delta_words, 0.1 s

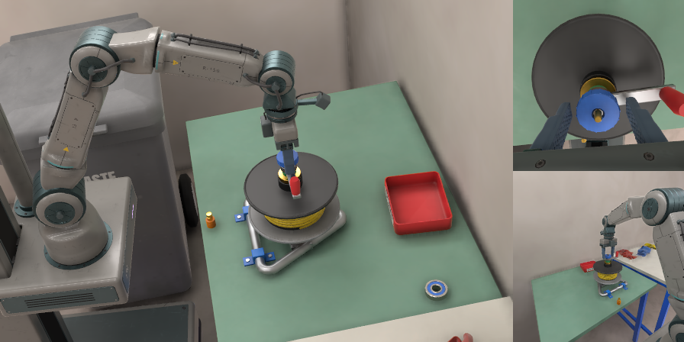R -72 1152 1280, 0 100 0, 12 0 -99, 62. Camera 1379, -8 68 73, 99 12 0

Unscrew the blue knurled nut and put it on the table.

R right 0 close 40
